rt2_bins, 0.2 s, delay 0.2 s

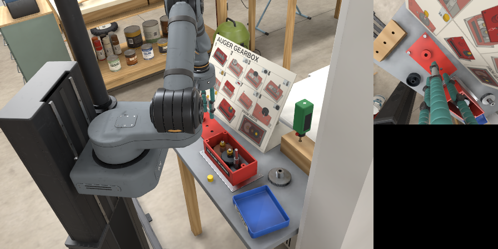R 201 415 939, 0 0 -100, 79 62 1, 41. Base. Camera 392 -555 1722, -21 74 -64, 98 17 -11

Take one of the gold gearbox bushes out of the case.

0 145 97 134 128 128 128 173 128 128 128
